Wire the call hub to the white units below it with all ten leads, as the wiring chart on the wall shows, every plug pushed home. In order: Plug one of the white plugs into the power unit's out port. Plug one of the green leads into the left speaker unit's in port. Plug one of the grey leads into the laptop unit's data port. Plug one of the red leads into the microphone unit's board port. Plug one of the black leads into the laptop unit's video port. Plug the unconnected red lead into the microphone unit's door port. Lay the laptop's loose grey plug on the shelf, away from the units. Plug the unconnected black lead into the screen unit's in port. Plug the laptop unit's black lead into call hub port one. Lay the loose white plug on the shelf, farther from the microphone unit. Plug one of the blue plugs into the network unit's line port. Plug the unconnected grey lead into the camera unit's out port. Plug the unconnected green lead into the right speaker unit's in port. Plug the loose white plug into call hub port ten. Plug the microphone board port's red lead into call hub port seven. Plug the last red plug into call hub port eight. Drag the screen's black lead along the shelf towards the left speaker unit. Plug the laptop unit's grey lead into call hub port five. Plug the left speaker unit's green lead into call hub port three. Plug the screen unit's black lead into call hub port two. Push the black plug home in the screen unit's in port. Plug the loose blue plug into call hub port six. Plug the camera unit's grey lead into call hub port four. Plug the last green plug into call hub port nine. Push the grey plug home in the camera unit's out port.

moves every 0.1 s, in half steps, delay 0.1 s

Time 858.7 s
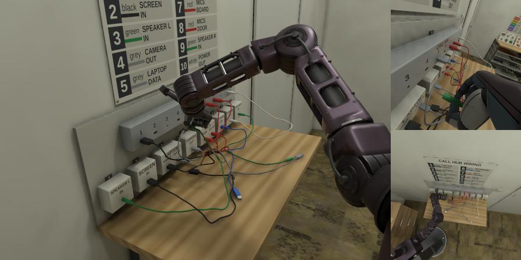C524 R492590455469592524562501578000t516530589i516547591m505537553r491536547l482535543e554528416

hold
hold
hold
hold
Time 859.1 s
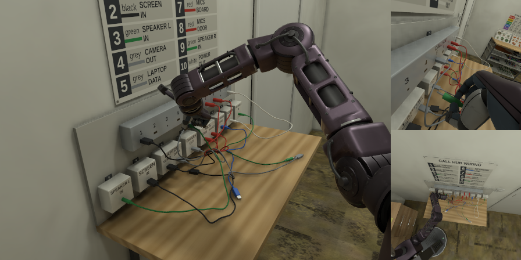C524 R492590455469592525564501576000t516530589i516547591m505537553r491536547l482535543e553528415

hold
hold
hold
R491504504502496499500e488498494
R480512509503490501500e480496490
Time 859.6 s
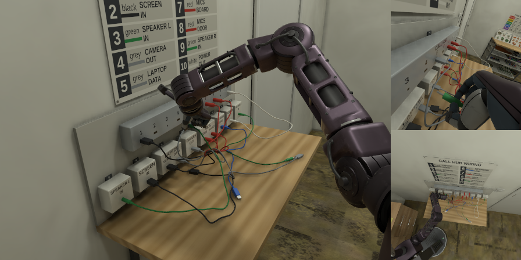C524 R492590455469592525564501577000t516530589i516547591m505537553r491536547l482535543e553528415

R472518516503486501500e472498489
R467520518501484502500e471502490
R467514518501488502500
R474506515
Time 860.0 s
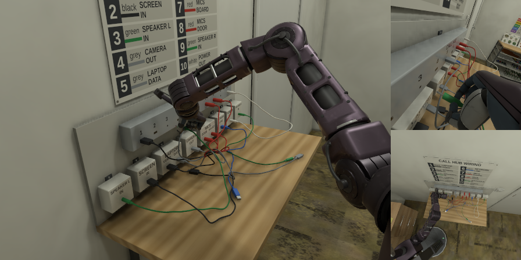C524 R486593458467591523558500582000t516530589i516547591m505537553r491536547l482535543e548527413

R486500507
R495498503
Rt502520488i505480484
R501498497
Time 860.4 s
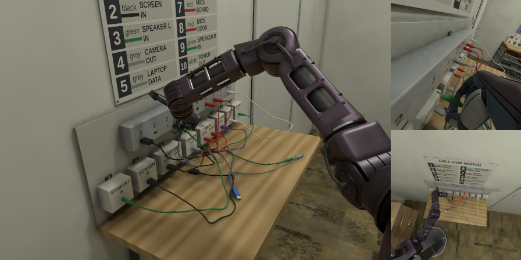C524 R483594461466591523556500583000t516530589i516547591m505537553r491536547l482535543e545529413

hold
hold
hold
hold
